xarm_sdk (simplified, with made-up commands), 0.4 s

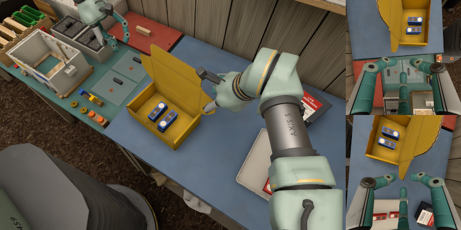R 613 -163 1017, 13 41 -90, 98 -22 4, 34, tips 0 -25 146, 22 13 146, -22 12 147. L 576 196 1043, 10 -39 -92, -86 -50 12, 34, tips 0 25 147, 21 -12 147, -22 -13 147. Base. Camera 313 -292 1524, 32 34 -88, 65 -76 -5
right.set_servo_cartesian([612.7, -162.7, 1016.7, 177.3, -25.1, 78.6])
right.set_gripper_position(204)
right.move_thumb(0.0, -25.2, 146.2)
right.move_index(21.7, 12.6, 146.1)
right.move_middle(-21.7, 12.5, 146.6)
left.set_servo_cartesian([576.1, 195.5, 1042.7, 172.4, -22.5, -56.7])
left.set_gripper_position(202)
left.move_thumb(0.0, 24.6, 146.8)
left.move_index(21.5, -12.2, 146.5)
left.move_middle(-22.0, -12.8, 147.1)
base.move(0.0, 0.0, 0.0)

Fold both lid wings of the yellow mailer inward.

right.set_servo_cartesian([613.1, -161.2, 1015.8, 176.5, -25.6, 81.2])
right.set_gripper_position(205)
right.move_thumb(0.0, -25.4, 146.3)
right.move_index(21.9, 12.8, 146.2)
right.move_middle(-21.5, 12.5, 147.1)
left.set_servo_cartesian([614.3, 157.2, 1017.2, 183.7, -26.0, -81.7])
left.set_gripper_position(205)
left.move_thumb(0.0, 24.8, 146.9)
left.move_index(22.3, -12.5, 146.9)
left.move_middle(-22.5, -12.7, 146.6)
base.move(0.0, -0.1, 0.0)
